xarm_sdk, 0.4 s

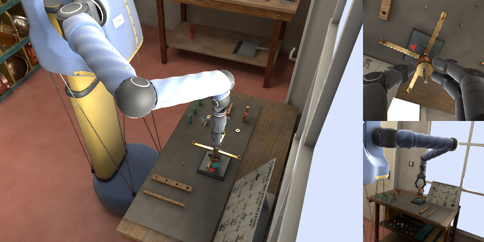R 680 -254 215, -1 2 -100, -25 97 2, 31, tips 0 -28 177, 15 26 178, -15 26 178. Base. Camera 887 -1278 1413, -24 65 -72, 95 32 -3
arm.set_servo_cartesian([679.5, -254.4, 214.5, 178.8, -0.5, -165.7])
arm.set_gripper_position(175)
arm.move_thumb(0.0, -27.7, 176.6)
arm.move_index(15.2, 26.0, 178.2)
arm.move_middle(-15.2, 26.3, 178.3)
base.move(0.0, 0.0, 0.0)

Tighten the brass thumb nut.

arm.set_servo_cartesian([680.5, -252.9, 213.6, 178.7, -0.5, -119.7])
arm.set_gripper_position(176)
arm.move_thumb(0.0, -27.9, 176.6)
arm.move_index(15.2, 26.1, 178.2)
arm.move_middle(-15.2, 26.4, 178.3)
